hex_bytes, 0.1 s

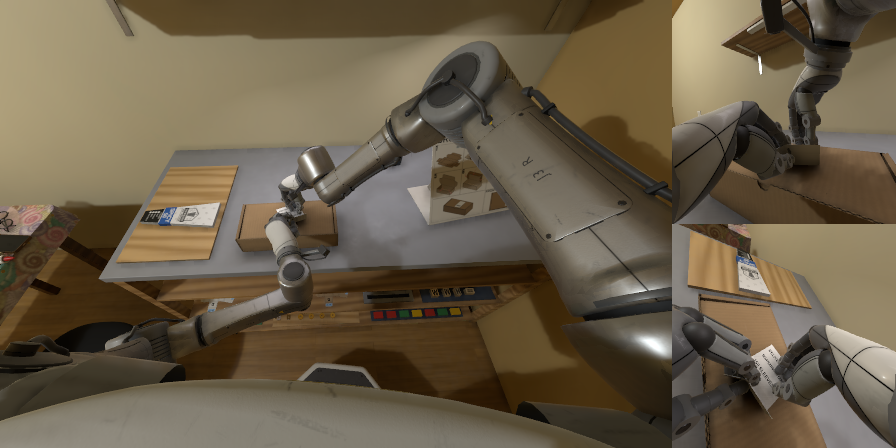R -131 582 505, 4 100 -7, -76 8 65, 10, tips 16 36 134, 25 63 134, 7 62 134, -11 65 131. L -139 575 444, 5 64 77, 64 57 -52, 0, tips 17 -43 133, 25 -57 135, 6 -55 134, -11 -48 129. Base. Head 5 53. Camera 1493, 0 80 60, 100 0 0

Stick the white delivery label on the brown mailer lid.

801801804800800800E1580080080080080C80C8008008008008008008057ED807800800800E537F285580F80D79880B8007B981080079080A800800800800800
